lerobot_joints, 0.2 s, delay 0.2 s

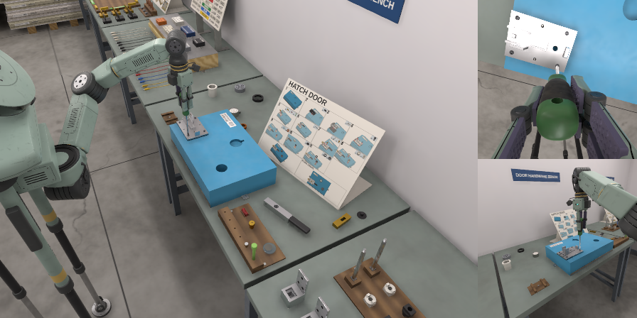R joints -67 112 68 83 69 113 -41, 694 183 261, 1 0 -100, 28 -96 0, 30. Torso joints 608. Base. Camera 349 -979 1042, 33 67 -67, 89 -45 0
{"j1.pos": -67.3, "j2.pos": 112.1, "j3.pos": 67.7, "j4.pos": 83.3, "j5.pos": 68.9, "j6.pos": 112.8, "j7.pos": -40.8, "grip.pos": 25, "t1.pos": 607.9, "forward.pos": 0.0, "left.pos": 0.0, "turn_left.pos": 0.0}

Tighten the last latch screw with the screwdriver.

{"j1.pos": -66.8, "j2.pos": 111.7, "j3.pos": 67.5, "j4.pos": 82.8, "j5.pos": 69.5, "j6.pos": 113.4, "j7.pos": 14.8, "grip.pos": 1, "t1.pos": 607.9, "forward.pos": 0.1, "left.pos": 0.0, "turn_left.pos": 0.0}
